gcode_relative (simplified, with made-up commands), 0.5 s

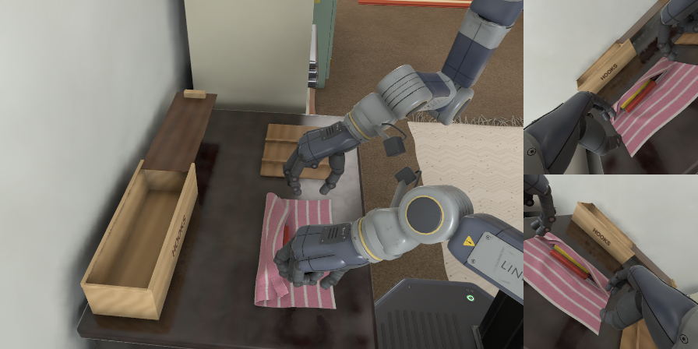R 414 5 55, 12 2 -99, 99 11 13, 34, tips 15 22 124, 24 71 125, 6 72 126, -10 40 66, -22 39 59. L 412 210 57, 13 -3 -99, -97 20 -13, 34, tips 15 -22 124, 24 -71 126, 6 -71 125, -10 -40 66, -21 -39 60. Base. Camera 443 651 626, 7 -76 -64, -100 -10 0

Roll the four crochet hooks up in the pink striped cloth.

T1 G91 G1 X-10.7 Y0.2 Z-2.2 A-0.6 B6.4 C0.1 S34.1
T2 G91 G1 X-12.7 Y0.1 Z-1.8 A1.3 B7.0 C-0.3 S34.0
